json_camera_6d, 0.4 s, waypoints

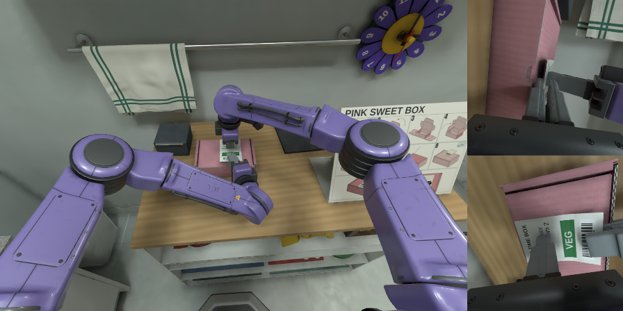R -12 -38 707, -1 51 86, 4 86 -51, 0. L -4 14 663, -27 -53 80, -1 -83 -55, 8. Base. Camera 1442, 0 -65 -76
{"right": {"position": [-0.012, -0.038, 0.707], "rotation": [0.999, -0.031, 0.028, 0.041, 0.862, -0.506], "gripper": 0.000}, "left": {"position": [-0.004, 0.014, 0.663], "rotation": [-0.963, 0.160, -0.216, -0.014, -0.833, -0.554], "gripper": 0.008}, "base": [0.000, 0.000, 0.000]}

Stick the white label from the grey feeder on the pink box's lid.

{"right": {"position": [-0.012, -0.033, 0.713], "rotation": [0.999, -0.033, 0.025, 0.041, 0.858, -0.511], "gripper": 0.000}, "left": {"position": [-0.004, 0.026, 0.650], "rotation": [-0.963, 0.158, -0.218, -0.015, -0.841, -0.541], "gripper": 0.015}, "base": [0.000, 0.000, -0.001]}
